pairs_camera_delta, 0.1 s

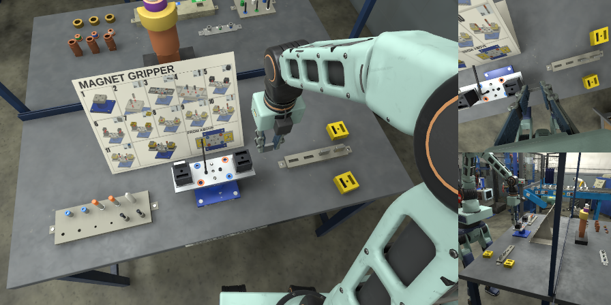R 101 -23 730, 1 45 89, 97 -21 10, 29. Base. Camera 824, 0 -46 -89

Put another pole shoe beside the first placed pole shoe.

position x=-55 y=+8 z=-23 rotation rx=-0.3 ry=-0.3 rz=+0.1 grip=-6
